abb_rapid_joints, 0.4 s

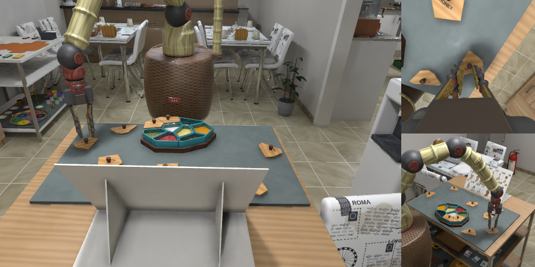R joints 27 33 34 79 0 35 -60, 580 -279 72, -1 1 -100, 55 -84 -1, 24. Torso joints 301. Base. Camera 1496 195 599, -87 -4 -48, -7 100 3
MoveAbsJ [27.0,33.0,33.7,78.5,0.1,35.0,-60.4], vmax, fine, tool0;
g_MoveTo 23.6;
Set_torso [300.9];
Set_base [0.0,0.0,0.0];

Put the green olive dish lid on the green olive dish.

MoveAbsJ [27.2,33.8,33.8,77.9,-0.3,34.3,-60.2], vmax, fine, tool0;
Set_base [0.2,0.0,0.0];
